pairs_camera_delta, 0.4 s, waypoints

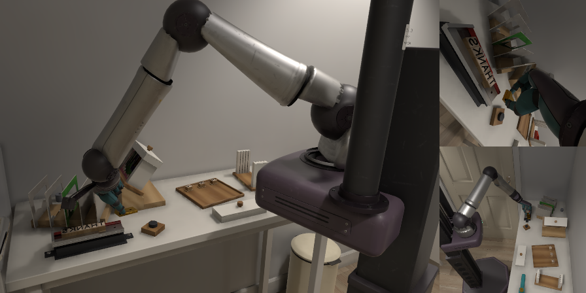R -282 172 917, 33 73 60, -70 -24 68, 7, tips 15 31 124, 16 61 125, 6 45 62, -11 42 56, -22 42 51. Base. Camera 533, 4 -96 -29

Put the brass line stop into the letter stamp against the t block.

position x=-25 y=+14 z=-19 rotation rx=-1.2 ry=+15.7 rz=+4.3 grip=-7 thumb thumb_x=+4 thumb_y=+33 thumb_z=-15 index index_x=+6 index_y=-31 index_z=-16 middle middle_x=+0 middle_y=+0 middle_z=+0 ring ring_x=+0 ring_y=+0 ring_z=+0 little little_x=+0 little_y=+0 little_z=+0 | base forward=+0 left=+0 turn_left=+0.0
